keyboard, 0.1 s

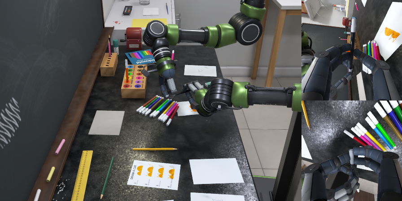R 61 642 1022, 16 97 -17, -27 21 94, 3, tips 0 -10 129, 12 9 130, -12 10 129. L 126 625 1040, -36 17 92, 10 99 -14, 2, tips 0 11 144, 12 -9 145, -12 -8 146. Base. Camera 734, -1 54 84, 100 2 0

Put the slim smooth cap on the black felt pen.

R> x2 L> a2 s1 x2
